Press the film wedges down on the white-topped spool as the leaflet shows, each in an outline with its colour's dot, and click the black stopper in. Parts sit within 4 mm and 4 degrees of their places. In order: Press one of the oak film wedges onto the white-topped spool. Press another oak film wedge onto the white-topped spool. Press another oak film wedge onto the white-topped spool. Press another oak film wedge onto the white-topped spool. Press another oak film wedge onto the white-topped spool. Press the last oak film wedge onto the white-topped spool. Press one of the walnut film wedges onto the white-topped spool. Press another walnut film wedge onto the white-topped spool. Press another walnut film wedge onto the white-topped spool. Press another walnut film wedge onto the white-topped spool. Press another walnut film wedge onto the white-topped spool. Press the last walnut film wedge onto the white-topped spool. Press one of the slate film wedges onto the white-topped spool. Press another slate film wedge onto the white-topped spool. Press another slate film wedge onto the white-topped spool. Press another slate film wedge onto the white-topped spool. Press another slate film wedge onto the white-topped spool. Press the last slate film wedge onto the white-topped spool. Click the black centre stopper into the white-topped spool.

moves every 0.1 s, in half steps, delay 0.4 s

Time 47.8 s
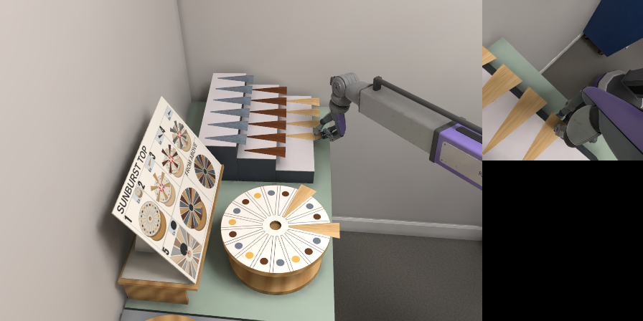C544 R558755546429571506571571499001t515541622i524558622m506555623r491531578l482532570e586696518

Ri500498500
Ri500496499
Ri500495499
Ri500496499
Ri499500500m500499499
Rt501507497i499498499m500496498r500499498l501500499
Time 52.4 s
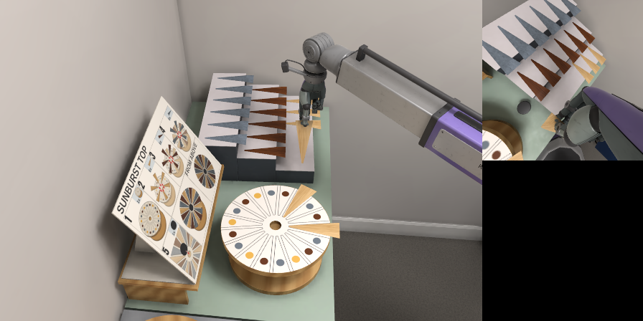C544 R539709506498578438496562578000t515543621i524554621m507553623r492528564l483531556e561656497

R488492458501444502500
hold
R502498499t501511495m498491495
hold
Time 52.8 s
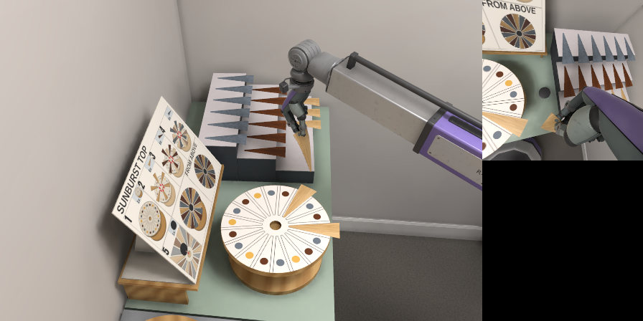C544 R534707491537581455443558558000t515543621i524554621m507553623r492528564l483531556e553653484

hold
Rm500492496
hold
hold
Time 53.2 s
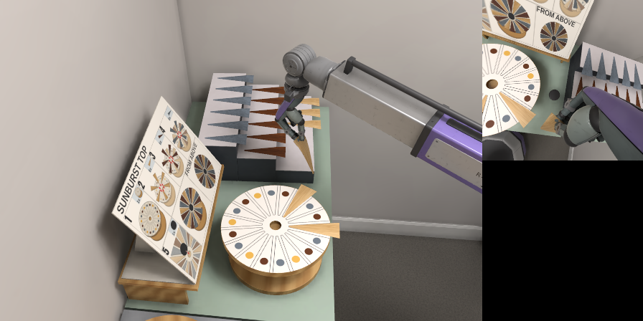C544 R533706487547582466430557542000t515543621i524554621m506553623r492528564l483531556e550653479

hold
R495494472508462500500
R486490441516424500500
R482486417520400503500
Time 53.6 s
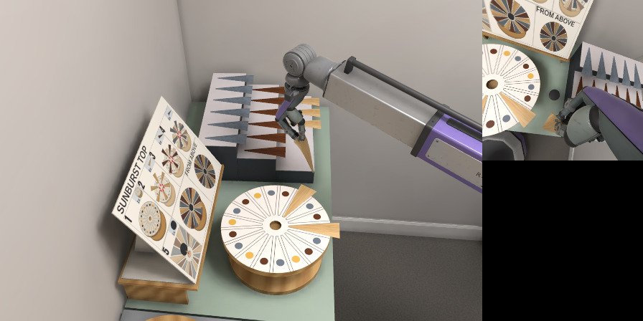C544 R533706487546582466430558542000t515543621i524554621m505553622r492528564l483531556e551653479

R485486414517394504500
R487486412516390508500
R489488413515390512500
R492490411513390516500
